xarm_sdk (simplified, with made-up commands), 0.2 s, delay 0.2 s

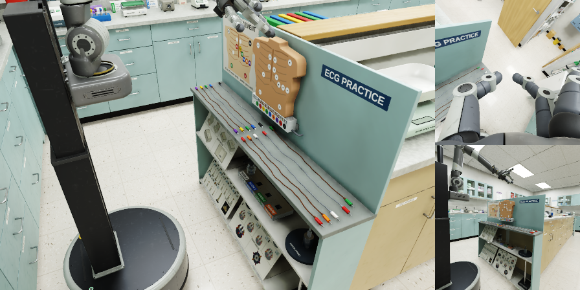R 489 -403 1351, 35 -77 -54, -71 -59 38, 21, tips 0 -23 176, 30 123 158, 0 21 178, -30 123 158. Base. Camera 4 -1159 1580, 33 76 -56, 91 -42 -2
arm.set_servo_cartesian([488.9, -402.7, 1351.4, 144.6, -48.5, -22.0])
arm.set_gripper_position(114)
arm.move_thumb(0.0, -23.2, 176.1)
arm.move_index(30.3, 123.2, 158.4)
arm.move_middle(0.0, 20.6, 178.1)
arm.move_ring(-30.3, 123.2, 158.4)
base.move(0.0, 0.0, 0.0)

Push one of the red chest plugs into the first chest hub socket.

arm.set_servo_cartesian([488.3, -402.1, 1312.7, 144.5, -48.6, -22.0])
arm.set_gripper_position(116)
arm.move_thumb(0.0, -23.3, 176.2)
arm.move_index(30.3, 124.6, 157.5)
arm.move_middle(0.0, 20.9, 178.2)
arm.move_ring(-30.3, 124.6, 157.5)
